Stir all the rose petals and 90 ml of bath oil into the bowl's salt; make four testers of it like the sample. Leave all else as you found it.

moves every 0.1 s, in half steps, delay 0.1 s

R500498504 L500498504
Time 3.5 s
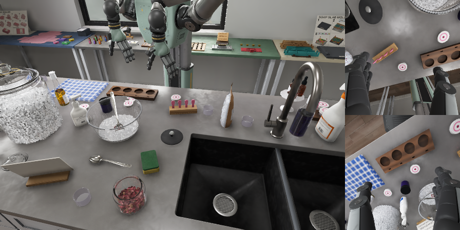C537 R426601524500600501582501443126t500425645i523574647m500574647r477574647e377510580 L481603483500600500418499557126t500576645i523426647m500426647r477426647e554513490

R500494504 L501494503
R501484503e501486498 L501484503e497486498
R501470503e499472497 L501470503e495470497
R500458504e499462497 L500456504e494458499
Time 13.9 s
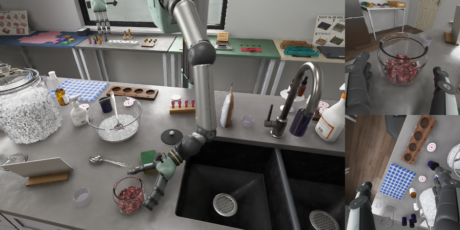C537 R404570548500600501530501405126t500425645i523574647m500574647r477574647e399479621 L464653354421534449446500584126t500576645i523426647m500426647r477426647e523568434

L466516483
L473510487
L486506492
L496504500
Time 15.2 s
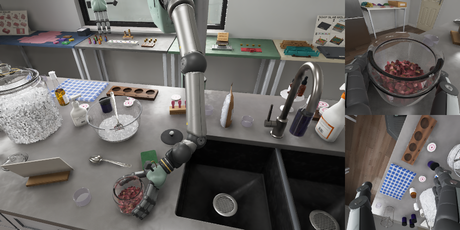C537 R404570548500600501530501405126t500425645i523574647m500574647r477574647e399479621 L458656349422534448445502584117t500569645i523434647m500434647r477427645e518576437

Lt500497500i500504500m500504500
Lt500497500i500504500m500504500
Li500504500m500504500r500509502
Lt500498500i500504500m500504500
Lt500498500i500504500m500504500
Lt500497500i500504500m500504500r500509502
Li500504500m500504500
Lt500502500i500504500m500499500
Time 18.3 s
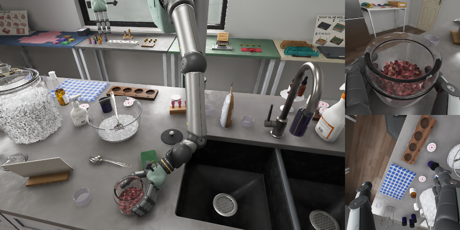C537 R404570548500600501530501405126t500425645i523574647m500574647r477574647e399479621 L458655349422534448445502584101t500558646i523442646m500440647r477439647e518576437

L497488510
L499472506
L501452505t500467499r500515501
L502436513503504502500
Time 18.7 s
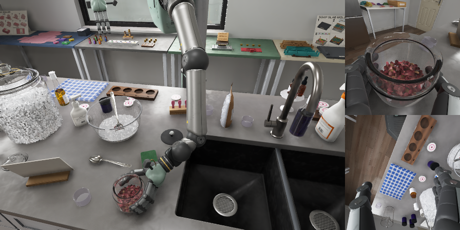C537 R404570547501600501530501405126t500425645i523574647m500574647r477574647e399479621 L458651350421534449446500584101t500559646i523443646m500441647r477441647e520568433

L501428526508510502500
L501424547515522502500
L498424566524532502500
L496424579529536503500
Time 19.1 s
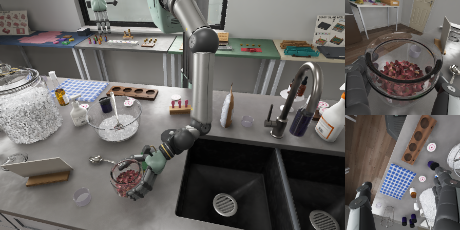C537 R404570548500600501530501405126t500425645i523574647m500574647r477574647e399479621 L457636359415538465458490590101t500559646i523443646m500441647r477441647e527548428

L495424583529536503500
L494426585527538504500
L495432588527536504500
L497444593526532503500
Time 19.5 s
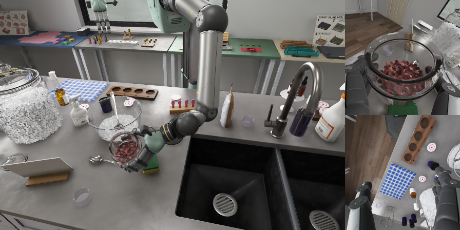C537 R404570548500600501530501405126t500425645i523574647m500574647r477574647e399479621 L456623376409541493480472594101t500559646i523443646m500441647r477441647e530536428

L496454597521528503500
L494462605520526502500e515462506
L494470610517524503500
L494474613515522502500
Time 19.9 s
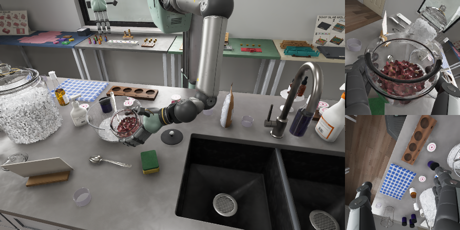C537 R404570548500600501530501405126t500425645i523574647m500574647r477574647e399479621 L455613400410538520501456590101t500559646i523443646m500441647r477441647e534523429

L497476612515520502500
L494474610515520502500
L494476610515520502500
L495476611515522502500i500524501r500513501
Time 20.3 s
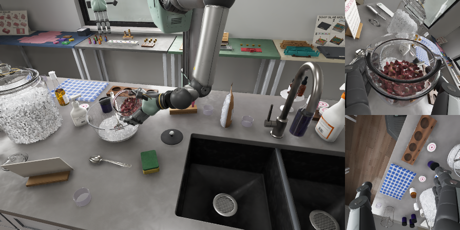C537 R404570548500600501530501405126t500425645i523574647m500574647r477574647e399479621 L453609425413534536514446583101t500559646i523443646m500441646r477441647e534516430

L495476611517522503500
L494476613517520503500
L494476610515520502500
L494474613515520502500
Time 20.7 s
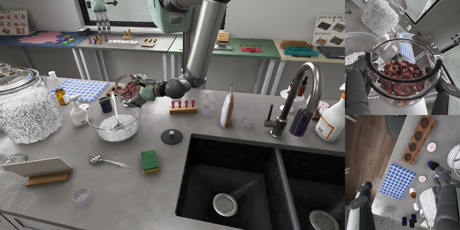C537 R404570548500600501530501405126t500425645i523574647m500574647r477574647e399479621 L451604449420527553527437573101t500559646i523442646m500441646r477441647e533512431

L495476611515520502500
L495476608516520500500
L492480597517520498500
L484494555525514494500
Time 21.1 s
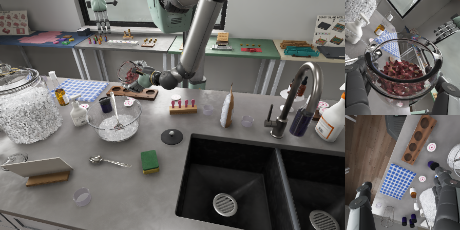C537 R404570548500600501530501405126t500425645i523574647m500574647r477574647e399479621 L450600472428520567537429560101t500559646i523442646m500441646r477441647e532512430

L477510507535508488500
L475516471543504481500
L474514457549502475500
L480504463550500474500
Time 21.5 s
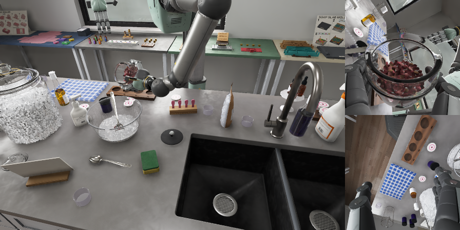C537 R404570548500600501530501405126t500425645i523574647m500574647r477574647e399479621 L445602470433508574530412537101t500559646i523442646m500441646r477441647e531523428

L485496475549498475500
L486492480547498474500
L488494481547500474500
L487494479545500478500
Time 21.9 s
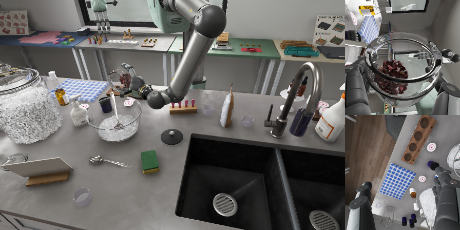C537 R404570548500600501530501405126t500425645i523574647m500574647r477574647e399479621 L441602462433492574508400497101t500559646i523442646m500441646r477441647e528539427

L488496477544500480500t500464498i500522501m500522501r500520501
L489496480543500479500
L491496483540498479500
L491496483536498482500
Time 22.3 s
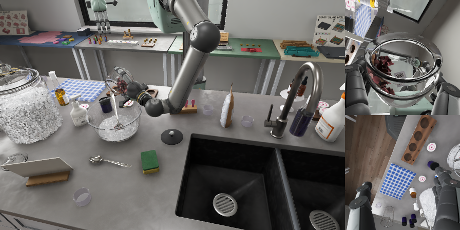C537 R404570547500600501530501405126t500425645i523574647m500574647r477574647e399479621 L439601457431482570494405470101t500559645i523442646m500440646r477441647e526548428

L492496486535500483500
L492496486533500482500e503540511
L493498484532500484500e508538514
L493498484532500484500e508534514
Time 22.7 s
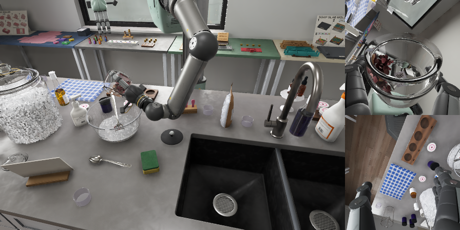C537 R404570548500600501530501405126t500425645i523574647m500574647r477574647e399479621 L436601453428473563481420443101t500559645i523442646m500440646r477441647e526559431

L492496486531500483500e507530511
L491496483532498484500e509524512
L493496484532498484500e514522513
L492496486532500484500e518516513
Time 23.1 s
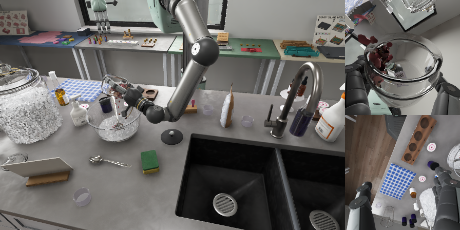C537 R404570548500600501530501405126t500425645i523574647m500574647r477574647e399479621 L434601449424467556472439426101t500559645i523442646m500440646r477441647e528564433

L492494486531500483500e516514509
L492492486531500483500e514508508
L495490485532500484500e514506508
L495490485532500484500e517502507
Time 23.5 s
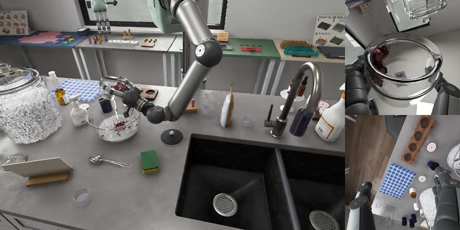C537 R404570548500600501530501405126t500425645i523574647m500574647r477574647e399479621 L432599444419465547466463414101t500559645i523442646m500440646r477441647e532565435

L494492487531500483500e518500506
L494492487531500483500e516498505
L494496490527500486500
L495496493520498489500
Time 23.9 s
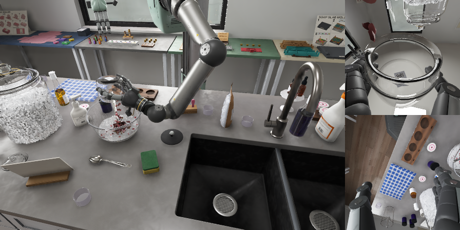C537 R404570548500600501530501405126t500425645i523574647m500574647r477574647e399479621 L430599441415465539462488408101t500559645i523442646m500440646r477441647e535565436

L498496496513498494500
L500496500506500497500
hold
hold
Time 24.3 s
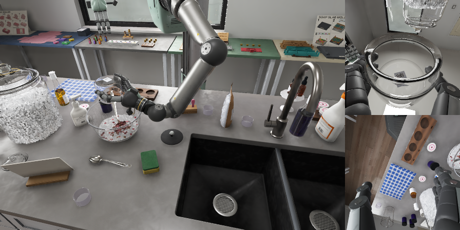C537 R404570548500600501530501405126t500425645i523574647m500574647r477574647e399479621 L430599440414465537462495407101t500559645i523442646m500440646r477441647e535564436

hold
hold
hold
hold
hold
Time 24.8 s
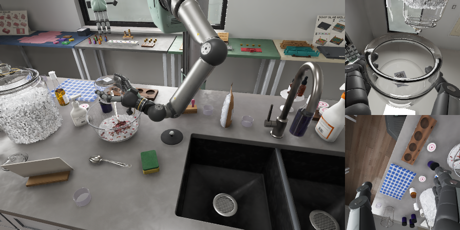C537 R404570548500600501530501405126t500425645i523574647m500574647r477574647e399479621 L430599440414465537462495407101t500559645i523442646m500440646r477441647e535564436

hold
hold
hold
L503494495508500502500
L507492483520500502500
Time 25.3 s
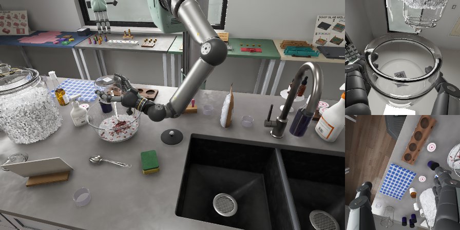C537 R404570548500600501530501405126t500425645i523574647m500574647r477574647e399479621 L430598440414465537462496407101t500559645i523442646m500440646r477441647e536565437

L513488470533500503500e519548532
L515484458545500506500e525560545
L520482449554500506500
L521482448559500507500
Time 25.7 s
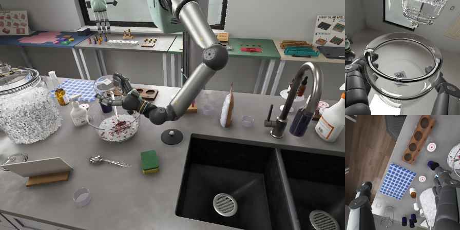C537 R404570548501600501530501405126t500425645i523574647m500574647r477574647e399479621 L432596431415454525462521410101t500559645i523442646m500441646r477441647e540576445

L520482447560500508500
L520484447560500508500
L520488447560500505500
L519490448559500507500
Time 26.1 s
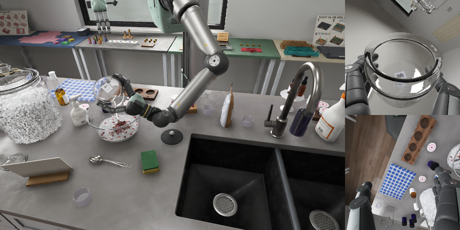C537 R404570548500600501530501405126t500425645i523574647m500574647r477574647e399479621 L436593418417444502459557429101t500559645i523442646m500441646r477441647e544583453

L520494449559500507500
L520500449559500507500e517500515
L520504449560500505500
L520506447560500505500
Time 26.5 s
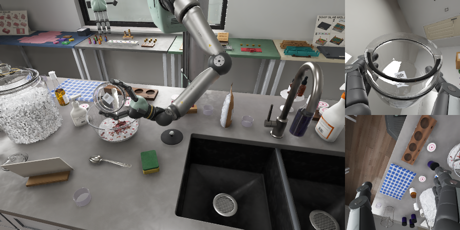C537 R404570548500600501530501405126t500425645i523574647m500574647r477574647e399479621 L440593406420445477456581461101t500559645i523442646m500441646r477441647e548583456

L519508448559500507500
L520508449559500507500
L520512449557500506500
L520516449557500506500
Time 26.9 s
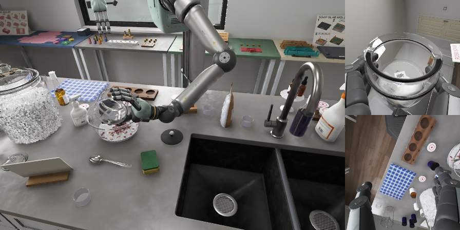C537 R404570548500600501530501405126t500425645i523574647m500574647r477574647e399479621 L444595393421458455452588501101t500559645i523442646m500441646r477441647e554580458

L521522448560498505500e518470490
L521526448560498505500
L520530447559500507500
L520534447557500506500
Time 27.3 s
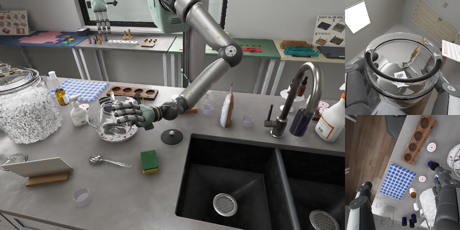C537 R404570548500600501530501405126t500425645i523574647m500574647r477574647e399479621 L448602380423479440449577539101t500559645i523442646m500441646r477441647e558574456

L522538446558500504500
L522538446560500505500e501466478
L522540446557500506500e495470476
L520546447555500505500e490492485
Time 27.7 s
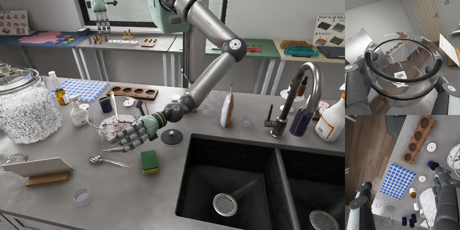C537 R404570548500600501530501405126t500425645i523574647m500574647r477574647e399479621 L452612367422503437447550568101t500559645i523442646m500441646r477441647e559567453

L518558453553500505500e482514492
L517570459548500505500e470518485
L514584464542500504500e457524479
L512592468537500503500e445534479
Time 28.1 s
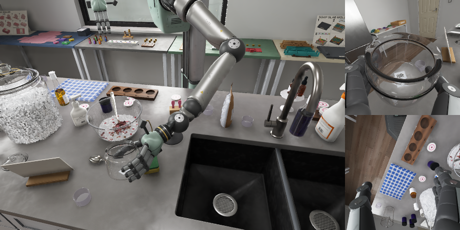C537 R404570548500600501530501405126t500425645i523574647m500574647r477574647e399479621 L456627356421524443446519582101t500559645i523442646m500441646r477441647e553571450

L508590475530500501500e438538483
L506584482522500501500e435540488
L503570495e443540494
L501556503503500499500
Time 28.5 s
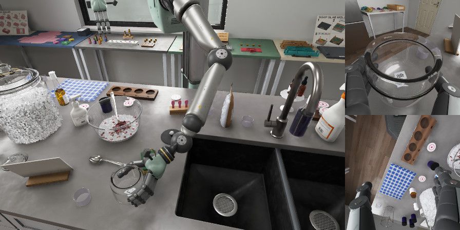C537 R404570547500600501530501405126t500425645i523574647m500574647r477574647e399479621 L458647350421534449446500584101t500559645i523442646m500441646r477441647e540580448

L501540505
L502526504
L501514503
L500506504
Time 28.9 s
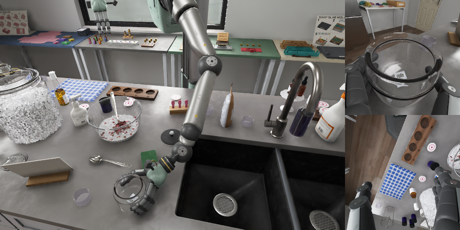C537 R404570548500600501530501405126t500425645i523574647m500574647r477574647e399479621 L458655350421534449446501584101t500559645i523442646m500441646r477441647e534584448

L501506505503500499500
hold
hold
L502502504t500482501i500511501m500511501r500510501
